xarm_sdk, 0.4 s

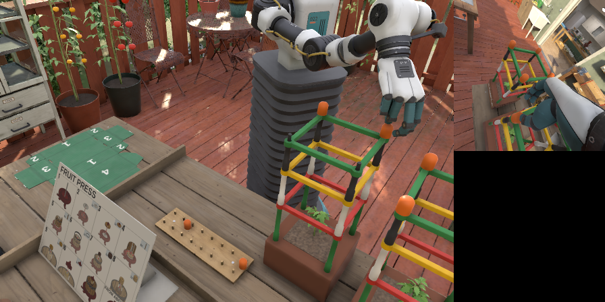R 701 -178 491, -1 1 -100, 98 -22 -1, 33, tips 15 22 125, 24 70 126, 6 70 125, -10 40 66, -21 39 60. Base. Camera 1168 -711 869, -76 25 -59, 31 95 0
arm.set_servo_cartesian([701.0, -178.3, 491.4, -179.4, -0.4, 77.3])
arm.set_gripper_position(292)
arm.move_thumb(15.1, 22.3, 124.9)
arm.move_index(24.0, 70.1, 125.8)
arm.move_middle(6.1, 70.4, 125.0)
arm.move_ring(-9.8, 39.8, 66.1)
arm.move_little(-21.1, 38.9, 59.6)
base.move(0.0, 0.0, 0.0)

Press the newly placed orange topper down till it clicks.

arm.set_servo_cartesian([692.1, -175.1, 498.4, -179.7, -0.2, 77.4])
arm.set_gripper_position(294)
arm.move_thumb(14.6, 21.5, 125.7)
arm.move_index(24.0, 70.0, 125.8)
arm.move_middle(6.0, 70.5, 125.1)
arm.move_ring(-9.9, 40.5, 65.5)
arm.move_little(-20.9, 38.9, 59.5)
base.move(0.1, 0.0, 0.0)
